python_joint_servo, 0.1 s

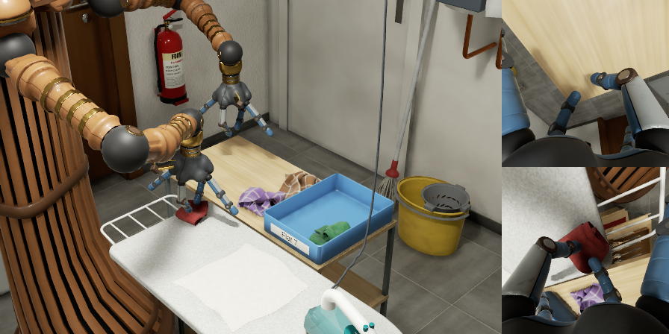R joints 25 76 -117 118 66 -74 15, 446 7 929, -3 0 -100, 8 100 0, 26, tips 0 -23 179, 146 0 158, 0 22 179, -144 0 160. L joints 92 77 -116 132 62 -81 127, 417 412 979, 0 0 -100, -15 -99 0, 34, tips 0 27 179, 146 0 157, 0 -27 179, -146 0 158. Torso joints 490. Base. Camera 1269 -1575 2124, -32 80 -52, 93 36 -2
right.servo_j([0.433, 1.323, -2.034, 2.063, 1.149, -1.297, 0.255])
right.gripper.move(0.026)
right.move_thumb(0.000, -0.023, 0.179)
right.move_index(0.146, 0.000, 0.158)
right.move_middle(0.000, 0.022, 0.179)
right.move_ring(-0.144, 0.000, 0.160)
left.servo_j([1.600, 1.343, -2.021, 2.308, 1.090, -1.409, 2.217])
left.gripper.move(0.034)
left.move_thumb(0.000, 0.027, 0.179)
left.move_index(0.146, 0.000, 0.157)
left.move_middle(0.000, -0.027, 0.179)
left.move_ring(-0.146, 0.000, 0.158)
torso.move(0.490)
base.move(0.000, 0.000, 0.000)

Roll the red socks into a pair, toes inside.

right.servo_j([0.433, 1.308, -2.048, 2.046, 1.130, -1.287, 0.250])
right.gripper.move(0.027)
right.move_thumb(0.000, -0.024, 0.179)
right.move_middle(0.000, 0.023, 0.179)
right.move_ring(-0.146, 0.000, 0.157)
left.move_ring(-0.146, 0.000, 0.157)
